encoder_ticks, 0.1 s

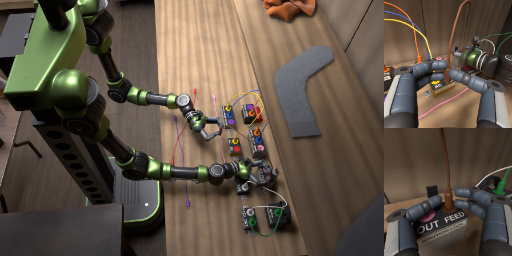R joints 9 12 77 84 -25 0, 763 -317 83, 91 -41 0, -41 -91 9, 20, tips 0 -19 130, 12 19 131, -12 18 131. L joints -23 -1 101 78 -50 13, 580 -102 127, 85 -52 -2, -52 -85 -7, 3, tips 0 10 124, 12 -9 130, -12 -11 130. Torso joints 592. Base. Camera 374 -858 1284, 5 57 -82, 100 -10 0
2147,2180,2929,3009,1768,2053,20,0,-19,130,12,19,131,-12,18,131,1788,2035,3193,2930,1477,2196,3,0,10,124,12,-9,130,-12,-11,130,592,0,0,2048

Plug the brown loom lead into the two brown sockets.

2145,2175,2942,2990,1769,2074,19,0,-19,130,12,18,131,-12,18,131,1788,2034,3193,2931,1477,2195,0,0,-10,109,12,10,116,-12,10,116,592,0,0,2048
